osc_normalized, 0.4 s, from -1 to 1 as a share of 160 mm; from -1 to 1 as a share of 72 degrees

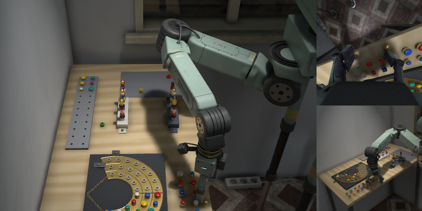R 480 237 815, -1 0 -100, 39 92 0, 83. Camera 652 953 1731, -4 -76 -65, -100 3 2

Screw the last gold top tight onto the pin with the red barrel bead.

[0.000, 0.006, 0.040, 0.000, 0.000, 0.000, -0.39]
